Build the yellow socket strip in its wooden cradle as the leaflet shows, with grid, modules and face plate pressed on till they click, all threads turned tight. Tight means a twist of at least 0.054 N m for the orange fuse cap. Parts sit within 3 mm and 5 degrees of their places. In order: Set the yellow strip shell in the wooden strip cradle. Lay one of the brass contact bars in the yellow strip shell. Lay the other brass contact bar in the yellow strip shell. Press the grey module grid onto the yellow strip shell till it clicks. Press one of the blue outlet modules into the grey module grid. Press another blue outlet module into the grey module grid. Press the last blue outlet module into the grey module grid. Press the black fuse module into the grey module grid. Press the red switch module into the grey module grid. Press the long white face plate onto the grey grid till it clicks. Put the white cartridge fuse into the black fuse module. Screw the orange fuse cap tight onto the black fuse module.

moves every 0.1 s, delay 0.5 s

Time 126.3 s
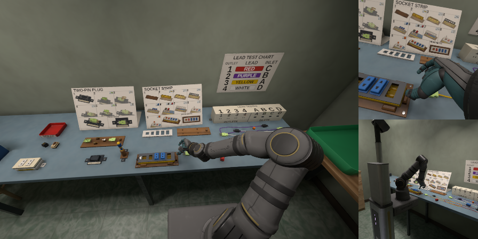C542 R502655362443581511521501598033t513508604i513570605m505537562e566562292

R565500506500521500500
R565500507500521500500
R565500509500521499500
R564500510500521499500
R564499512500521499500e504502499
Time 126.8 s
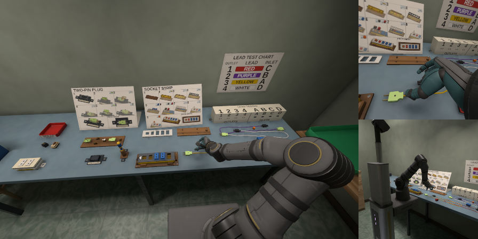C542 R532654367450581529552501585033t513508604i513570605m505537562e571560284

R564499512501521500500e504504501
R564500512500521500500e504505504
R564500511500521500500
R564500512500521499500
R565500512500521499500
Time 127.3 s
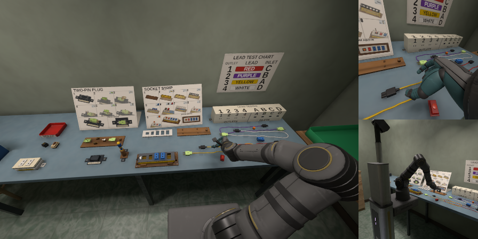C542 R556655370459581542573501569033t513508604i513570605m505537562e572560281

R565500512500521499500
R565499512500521499500
R565499512500521499500e502513519
R565499513500522499500e504516520
R565500512500522499500
